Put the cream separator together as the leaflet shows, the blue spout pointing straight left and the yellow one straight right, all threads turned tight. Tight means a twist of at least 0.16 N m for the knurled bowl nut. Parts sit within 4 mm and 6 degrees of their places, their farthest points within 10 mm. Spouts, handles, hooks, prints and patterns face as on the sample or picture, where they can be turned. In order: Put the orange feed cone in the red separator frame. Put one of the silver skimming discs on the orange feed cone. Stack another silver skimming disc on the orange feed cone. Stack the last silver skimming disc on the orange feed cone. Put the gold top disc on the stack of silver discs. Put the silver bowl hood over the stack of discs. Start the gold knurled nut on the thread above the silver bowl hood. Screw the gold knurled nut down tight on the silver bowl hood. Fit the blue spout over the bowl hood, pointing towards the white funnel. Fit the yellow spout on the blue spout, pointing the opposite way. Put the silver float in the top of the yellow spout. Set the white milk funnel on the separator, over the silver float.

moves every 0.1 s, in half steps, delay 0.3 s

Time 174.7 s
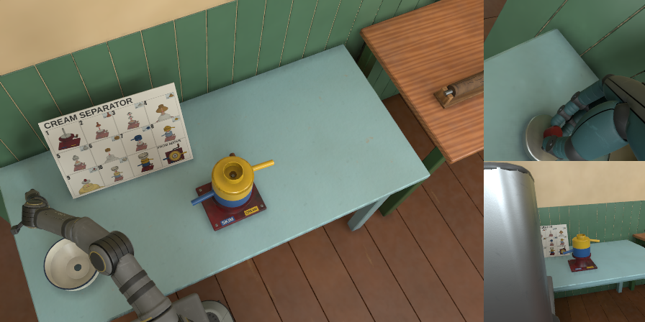C566 R360883377500600500453500588011t513525605i517550605m503547606e438805321

R512454502500502500500e519472505
R525428503500504500500i500497499
R546408503500508500500
R571396504500510500500
R591396507498514501500
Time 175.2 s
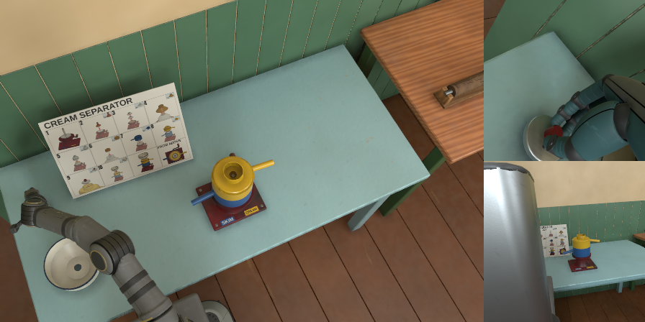C566 R361878377500600500453500588010t513527604i518550606m503548605e441801321

R607402509498516501500
R618412509498518501500t500504499m501498500
R624420508499518498500t500505499
R629426509499518498500i500497499e583424460
R633432509499518498500m500498499
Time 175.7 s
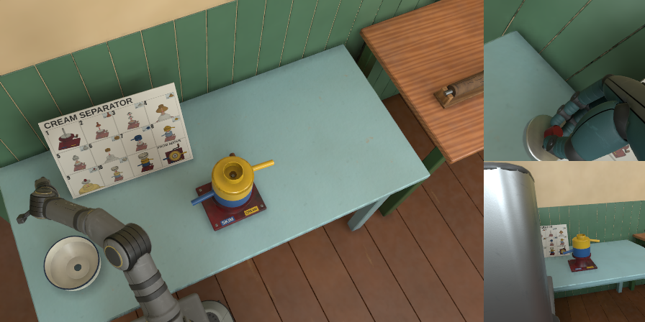C566 R381856379499600500463499593010t513527604i518550605m503548605e455781319

R636436510499520498500
R638440511499520498500
R638444511500520500500
R639448513498520501500
R638450511498522501500
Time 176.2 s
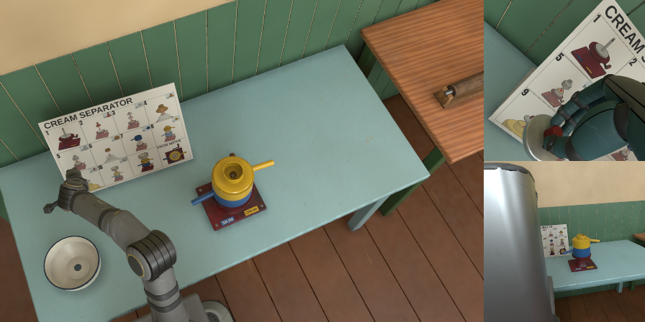C566 R405844380500600501474499597009t513527604i518550605m503548605e470767309

R640454511499522498500
R640456511499522498500
R641458512499520498500
R643460512499520498500
R643462512500520500500
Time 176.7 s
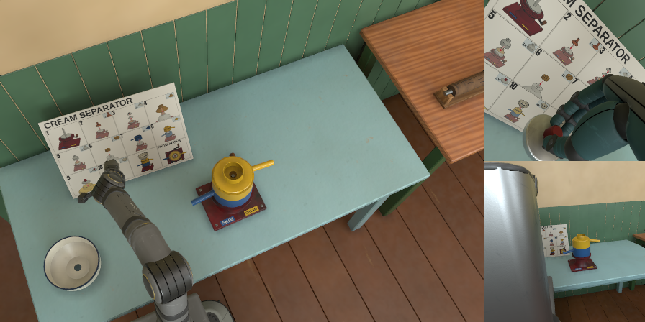C566 R433834383500600501489499599009t513527604i518550605m503548605e479759295

R643464512500522500500
R643466512500522500500
R644470511499522498500
R644472511499522498500
R645474513500522500500
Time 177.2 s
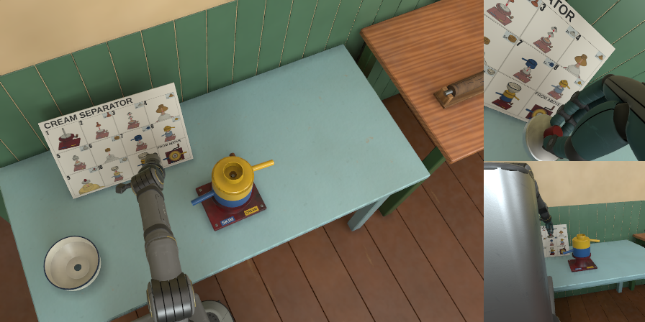C566 R462826385499600500503500600009t513527604i518550605m503548605e481756286

R645476513500522500500e530502505
R645482513500520500500t501505499e539506510
R644486511500520500500
R631492510500518500500
R609498508499516498500
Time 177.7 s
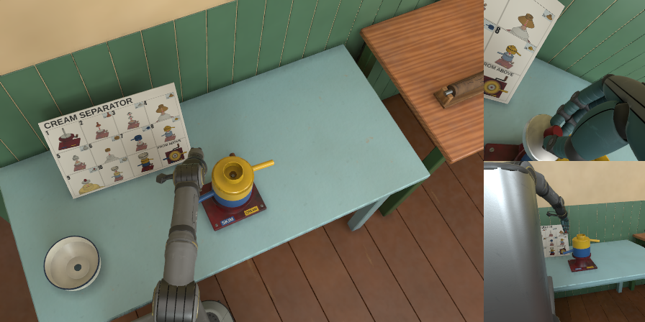C566 R492821387500600500518500598009t513527604i518550605m503548605e485756285

R576502506499512498500
R543502504
hold
hold
hold
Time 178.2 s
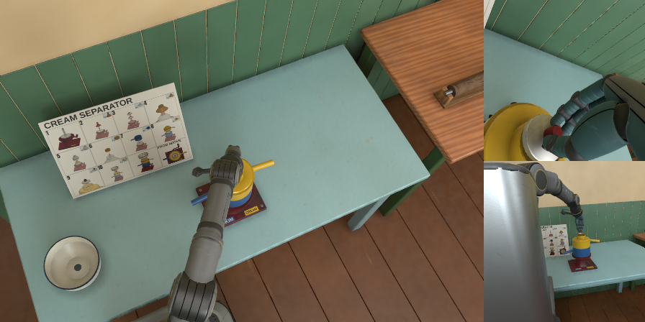C566 R512821389500600500528500596009t514527604i518550605m503548605e492758288

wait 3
R498502501
hold
hold
R498500501
hold
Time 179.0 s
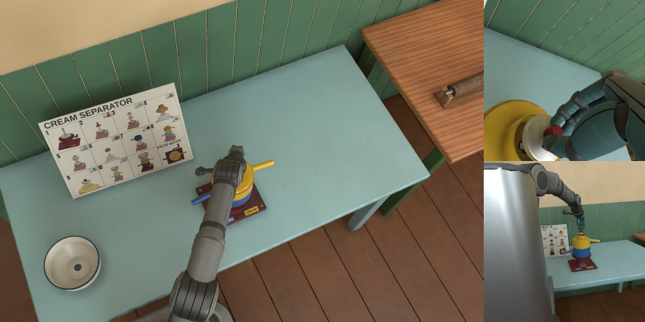C566 R513821389500600500529500596009t514527604i518550605m503548605e492758288

hold
R501504502503500497500
R501510502506500493500
R501520502506500493500
R498528501
R498534501
R500534500
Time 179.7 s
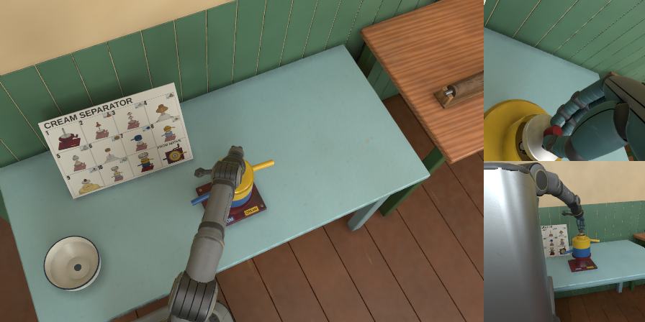C566 R513823389503600503529497596009t514527604i518550605m503548605e491757288

R501530502
R500524500
hold
R500508500
hold
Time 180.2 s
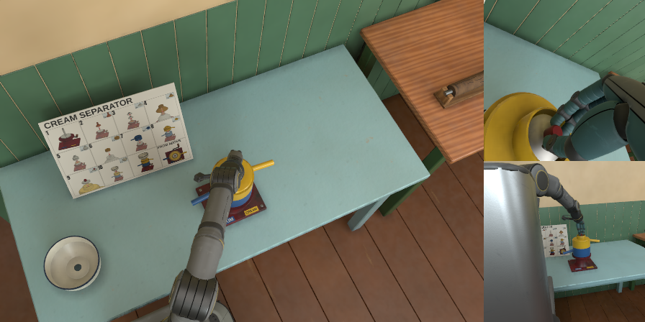C566 R513829389503600503529496596009t514527604i518550605m503548605e492758289

hold
hold
Rt501504499i499498499
Rt500501500i500499500m500499500
Rt500499500i500501500m500501500
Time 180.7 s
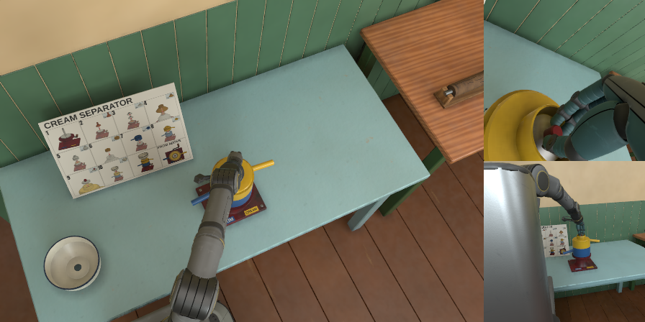C566 R513830389503600503529496596009t514527604i518550605m503548605e492758289

Rt500499500m500502500
Rt500498500i500502500m500502500
Rt500497500i500503500m500503500
Rt500497500i500503500m500503500
Rt500499500m500505500
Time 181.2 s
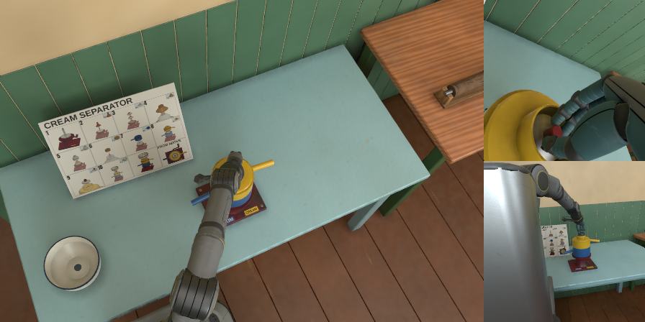C566 R513830389503600503529496596014t514525605i518552605m503550605e492758289

Rt499500500
Ri500501500
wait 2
R499480503
R498462501t500498500i500502500m500502500
R491456499502496499500t500493500i500507500m500507500
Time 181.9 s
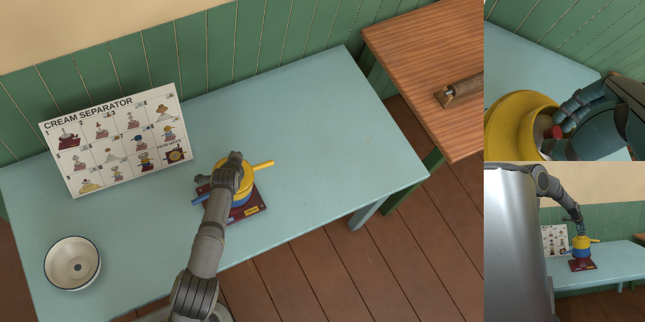C566 R513830389503600503529496596019t513523605i518555605m503555605e492758289

R481464497504488499500t500494500m500506500
R463478493508478499500
R449490490510468498500
R436498487513460499500
R431504485514456498500
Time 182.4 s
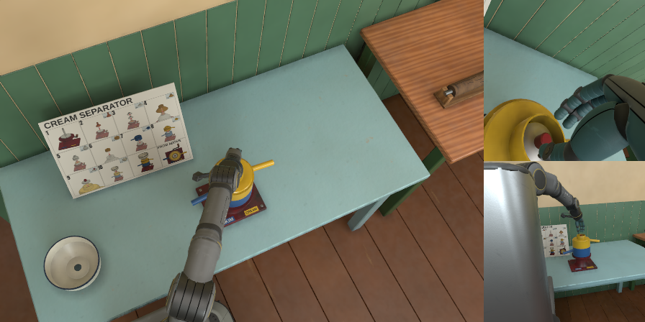C566 R510823389504600505523494597031t513518605i518562605m503561606e490757286

R431508483515454500500
R431510483515454500500
R430510481516454502500
R430512481514454503500
R429512479515454505500
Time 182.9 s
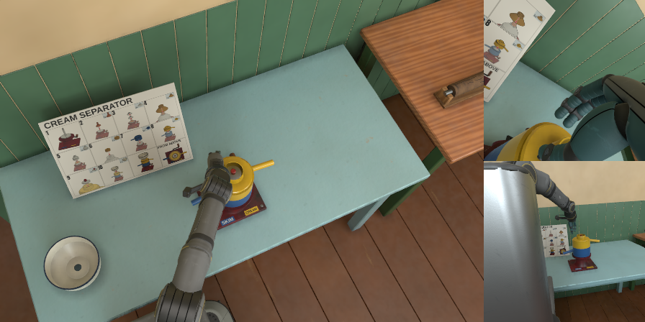C566 R495824385501599516491484598032t513518605i518562605m503562606e484755281

R431514478515454505500
R432514476516454507500
R432514476516452507500
R433514473516452509500
R432516471515452509500
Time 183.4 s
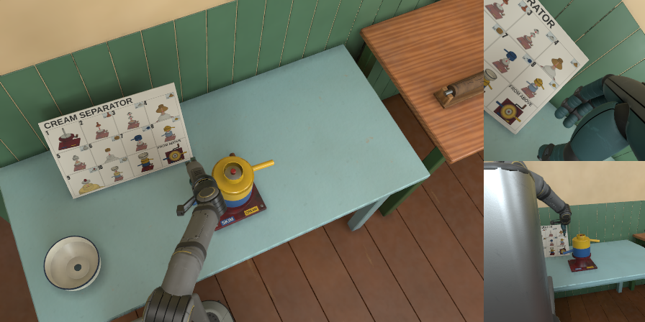C566 R482827381492597524464475590032t513517605i518562605m503562606e479755279

R432518469513454510500e533502508
R433520469511454511500e549504510
R435520468511454511500
R435520466512454513500
R432522465510452513500
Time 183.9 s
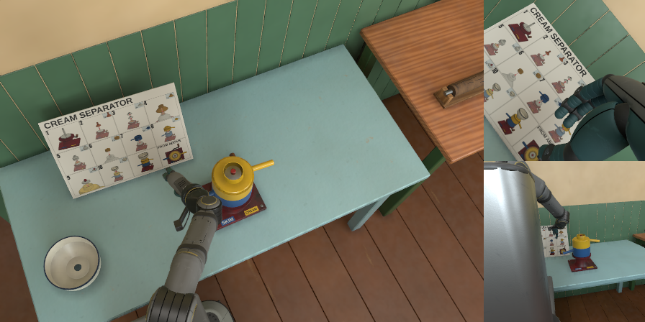C566 R466830374476593528437463568032t513517605i518562605m503562606e483755280

R434524464508454514500
R434524464508454514500
R435526461505454513500
R435526461505454513500
R436528459503454514500
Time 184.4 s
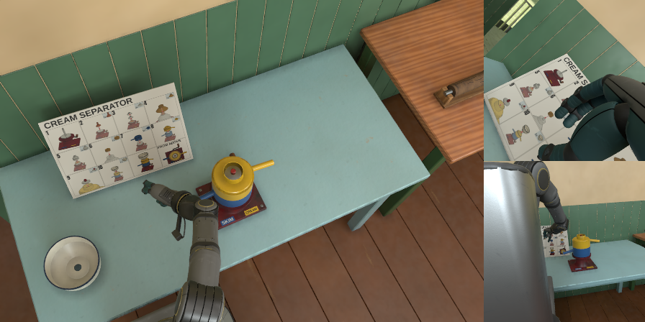C566 R452835367459588524423452542032t513517605i518562605m503562606e498758285

R436528459504454516500
R435530457502452516500
R435532457502452516500
R435536455502454514500
R436538453500454515500
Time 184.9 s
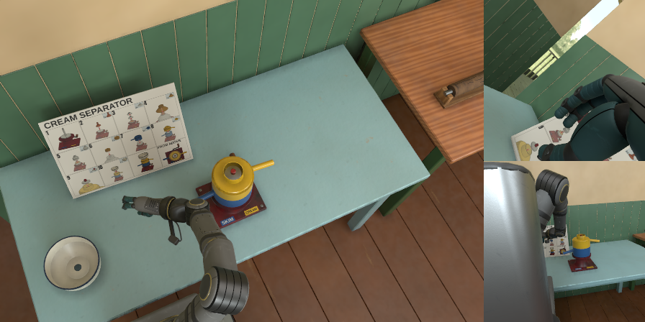C566 R440840359446583512419444517032t513517605i518562605m503562606e509766295

R435540451499454513500
R435544451497454514500
R435548451497454514500
R437556450497454514500
R439562451497456514500
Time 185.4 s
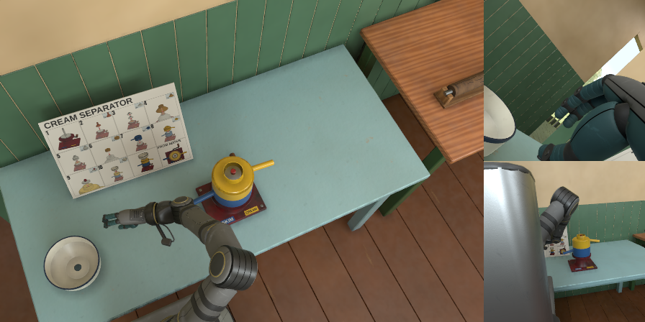C566 R426847349436577493424436491032t513517605i518562605m503562606e512778310

R451566457496464510500
R461562468497474508500
R479544480
R490524491
R497508497500498500500
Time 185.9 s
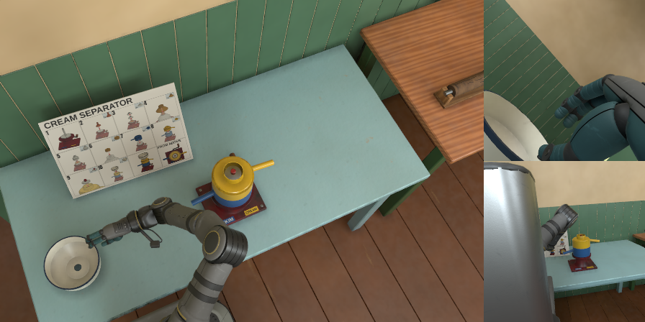C566 R415859339434570472435429473032t513517605i518562605m503562606e506793324

hold
hold
hold
R501520502
R501544502
R501564502
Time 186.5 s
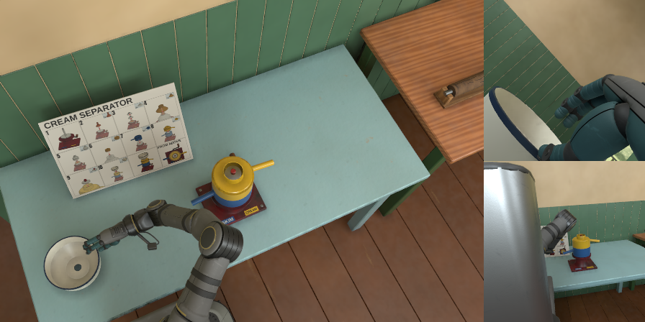C566 R414863337435570470437428471032t513517605i518562605m503562606e505796326

R500570500t500504500i500497500m500497500
R500562500500500500500t500507500i500495500m500494500
R500550500i500495500
R500532500t500505500i500495500m500494500
Rt500504500i500495500m500494500
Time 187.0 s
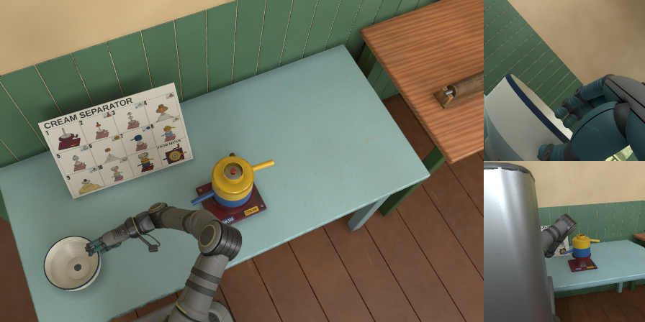C566 R414872338434569470437428471029t513519605i518561605m503560606e504804330

R500506500500500500500t500504500i500499500m500494500
Rt500505500m500494500
Rt500505500m500494500
Rt500505500m500494500
Rm500494500
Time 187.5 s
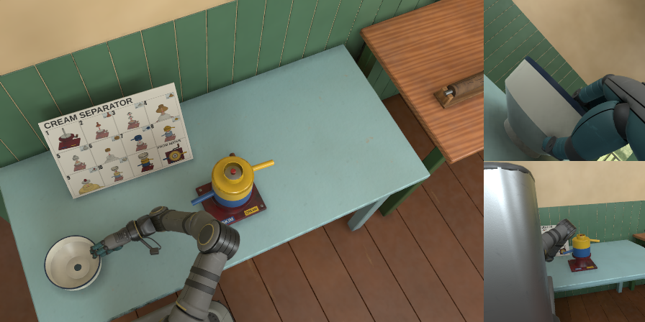C566 R414878338434569470437428471013t513528605i518557606m503550606e503807331

Rt500505498i499495499m500499499
Rt501511496i499492498m500498498
Rt501516493i499490497m500496496
Rt501514494i500493498
Rt502514495i500494499m501495498
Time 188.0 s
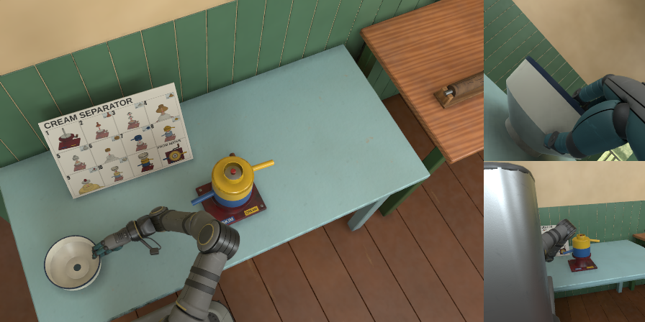C566 R414878338435569470437428471007t513531605i518555605m503545606e503807331

Ri500496499
hold
hold
R502496499
hold
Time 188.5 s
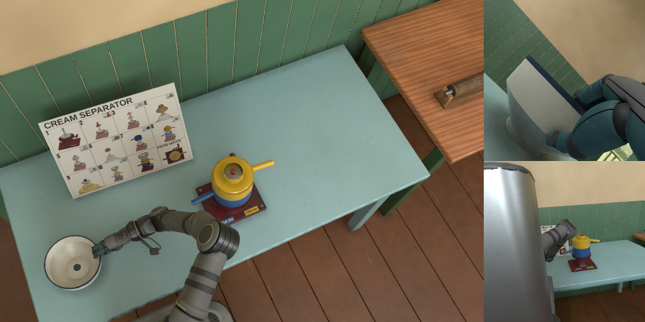C566 R414878338435570470436428471003t513532604i517551604m504544605e503807331

hold
R502496499
hold
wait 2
R503488501
R503478501t501513495i500497500
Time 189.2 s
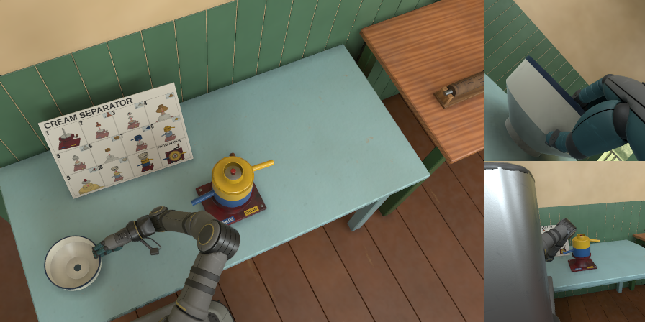C566 R414877337435570470436429471003t513532604i517551604m504544605e504807331

R503460503
R507444506499502503500
R514420514499506503500m500497498
R523402521499510503500
R534392532499514503500
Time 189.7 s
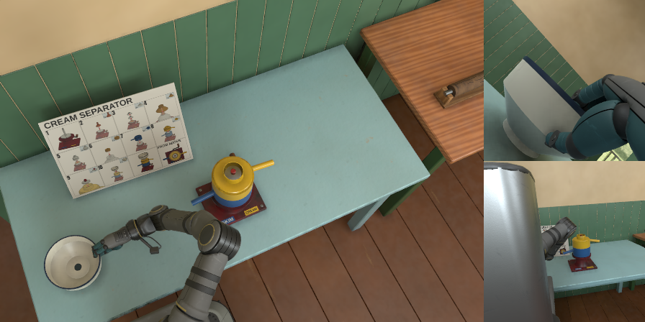C566 R414873338435570471436429471004t513531604i518552605m504544605e504803329

R544390540499518503500t502513495i500497499
R556394549499522503500
R565400554499526503500
R573408559498530501500
R578414559498532501500e517444435
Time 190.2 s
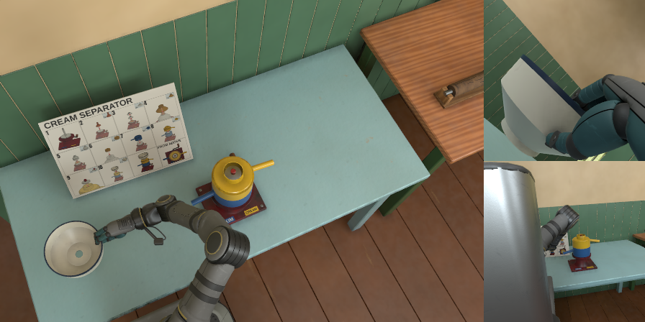C566 R422850346432570479433429479004t512531604i518552604m504545605e510788320

R585420561500534500500e513450436
R589426561501536502500e512456439
R593432560501540502500e510462440
R599438557499540503500e507466443
R601442554499542503500
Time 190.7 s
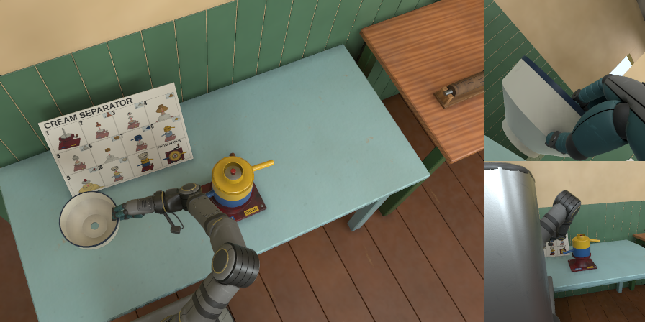C566 R437835357430571493429430493005t512531604i518552604m504545605e514776306

R606446550501544502500
R609448547500544500500
R611452541500546500500
R616456537500546500500
R618462530500548500500
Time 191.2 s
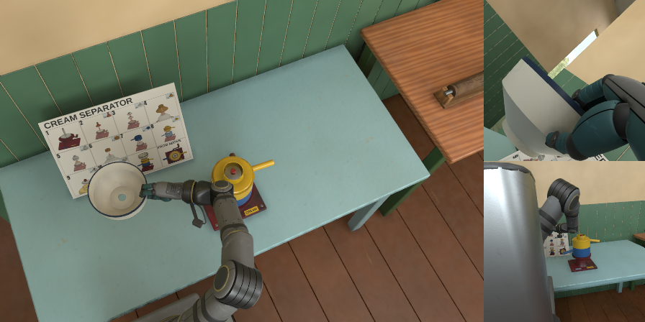C566 R458824369432572514430430514005t512531604i518552604m504545605e514769294

R622464524501548502500t503513495
R621468518501548502500
R623470511501548502500
R624474504500550500500
R626480497500550500500
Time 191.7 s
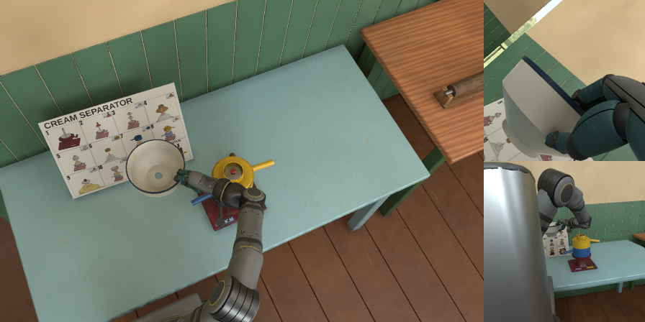C566 R485816376442572537439431539005t513531604i518552604m504545605e512765285

R626484490500550500500
R619488485500546500500
R611494481500544500500
R593500480501536502500
R575504483501528502500
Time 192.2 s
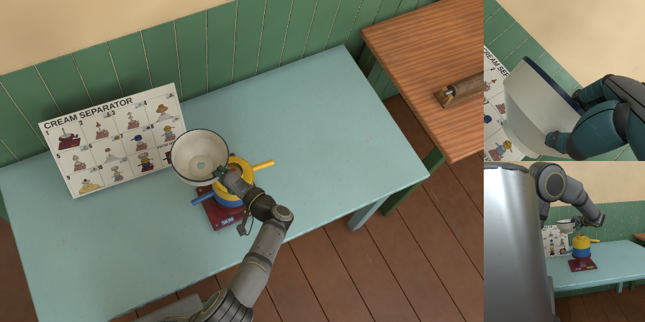C566 R510812375458573554455432558005t513531604i518553605m504545605e507761278

R545502488501518502500
hold
hold
R500498500
R500498500503500501500
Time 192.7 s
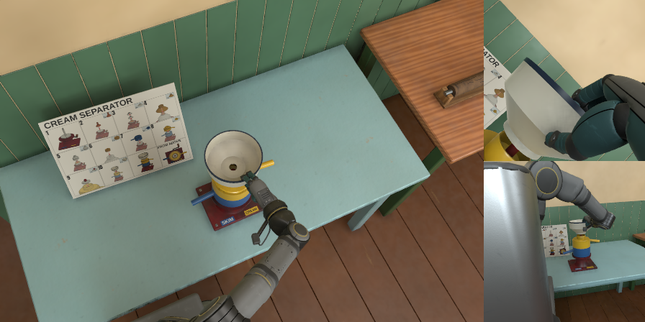C566 R522813373467574559465432565005t513531604i518553605m504544605e506760276

hold
hold
R500502500507500501500
R500508500510500503500e520510492
R501512502509500505500
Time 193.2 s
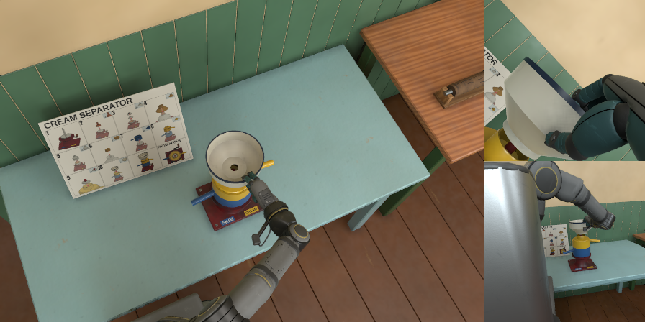C566 R523813373467573560465432565005t513531604i518553605m504544605e506760275

R501512502506500504500
R498508501
hold
hold
hold
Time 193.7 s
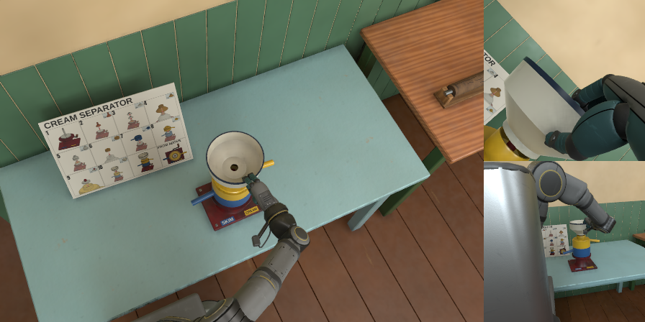C566 R523816373466571562466429562005t513531604i518553605m504544605e510762275

hold
R500498500503500501500
R500500500
R500506500
R500510500
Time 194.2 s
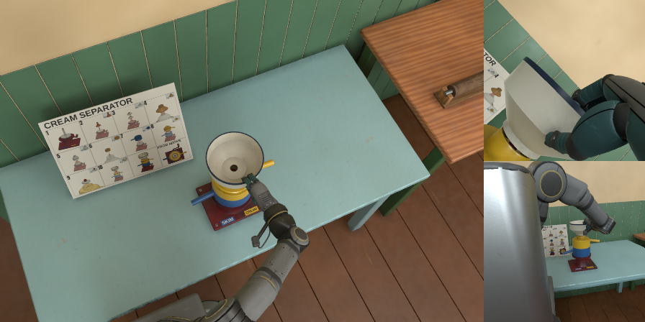C566 R522816373466571562466429562005t513531604i518553605m504544605e510762275

R498512501
R498510501
R498510501
R500508500
hold
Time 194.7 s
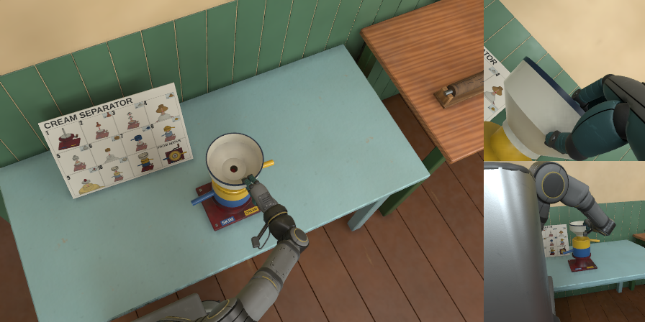C566 R522818373466570562466429562005t513531604i518553605m504544605e511763275

hold
hold
hold
hold
R498498501
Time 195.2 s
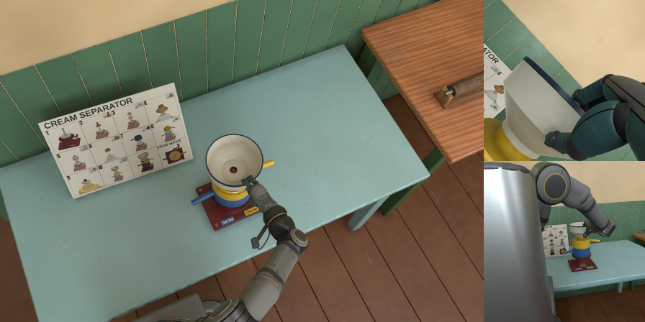C566 R523819373466570562466429562005t513531604i518553605m504544605e512763275

hold
R498500501
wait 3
R499500503500500500500t502511496i500497499m500498499
Rt501504499i500499500m500499500
Rt500499500i500501500m500501500
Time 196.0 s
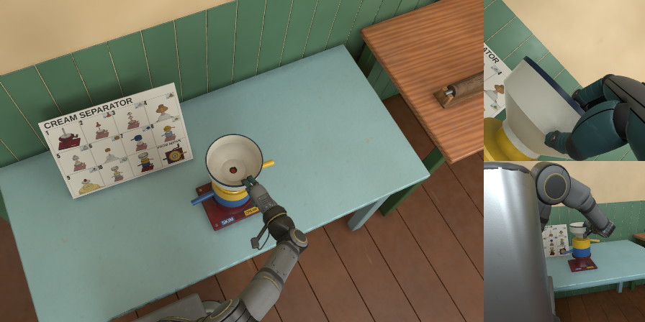C566 R522820373466570562466429562005t513531604i518553605m504544605e512763275

Rt500499500i500502500m500501500
Rt500498500i500502500m500502500
R500500500t500498500i500502500m500502500
Rt500493500i500506500m500508500
Rt500490500i500509501m500512500
Rt500492500
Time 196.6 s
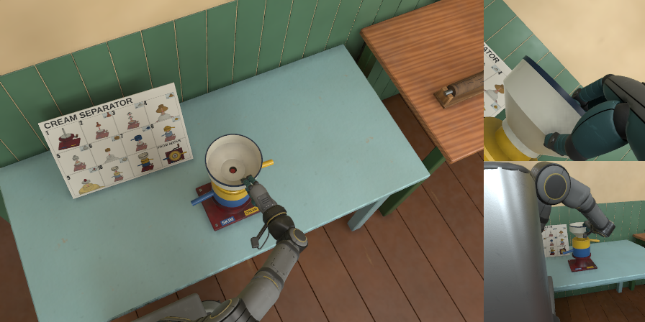C566 R522820373466571562466429562010t513529604i518556605m504547605e512763275

Rt500496500i500502500
Ri500498500
Ri500496500
Ri500496500m499500500
hold
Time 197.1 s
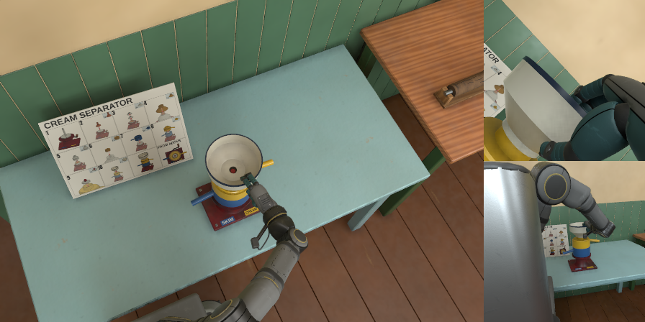C566 R522820373466570563466429562028t513520604i518563605m504559605e512763275

hold
R498478501
R498454501
R498432501
R500420500t500497500i500503500m500503500
R506412489t500491500i500509500m500509500
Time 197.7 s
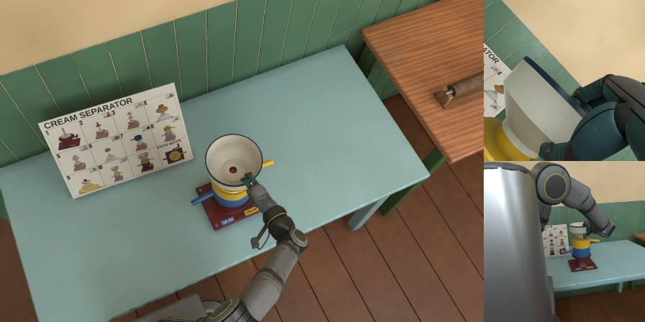C566 R522818373466570563466429562027t513520604i518559605m503559605e510762275

R515410472t500486500i500514500m500514500
R527424448t500486500i500513500m500514500
R537442431
R538464429
R534480439
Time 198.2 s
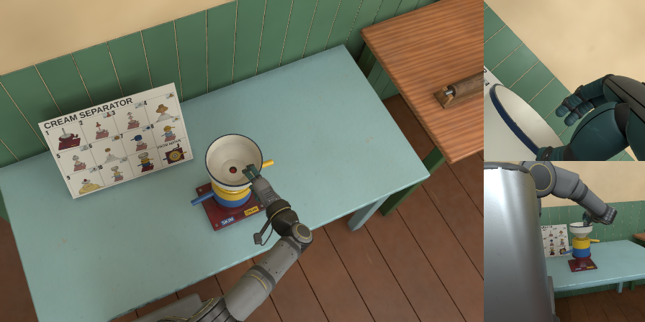C566 R525800369467571562466429562052t513508604i518572606m503572605e500757274

R521490461
R511496480
hold
hold
hold
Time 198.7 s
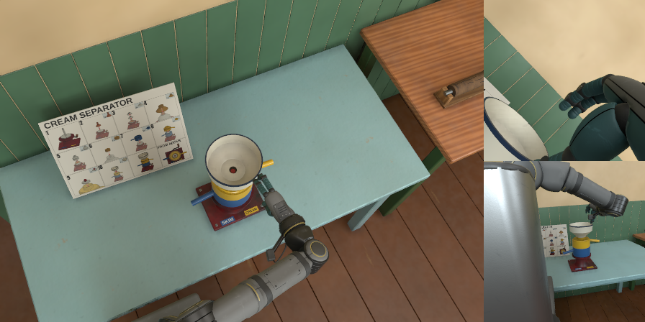C566 R530795358467570563466429562060t513503604i518575605m503576605e496756273

hold
hold
hold
hold
hold
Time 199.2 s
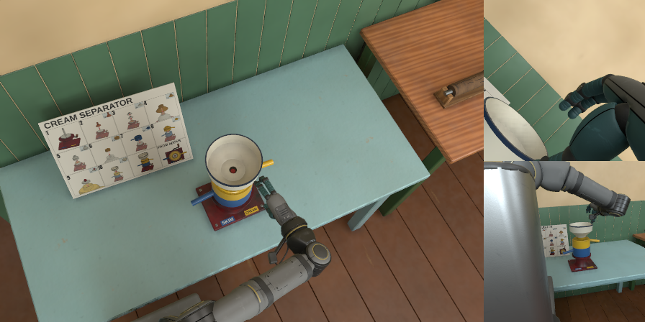C566 R531795357466570562466429562060t513503604i518575605m503576605e496756273

hold
hold
hold
hold
hold
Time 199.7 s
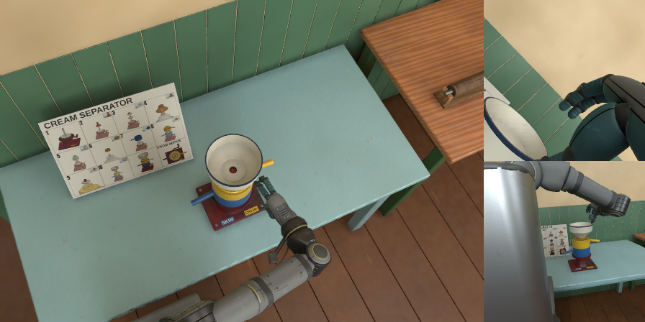C566 R531795358466570562466429562060t513503604i518575605m503576605e496756273

done
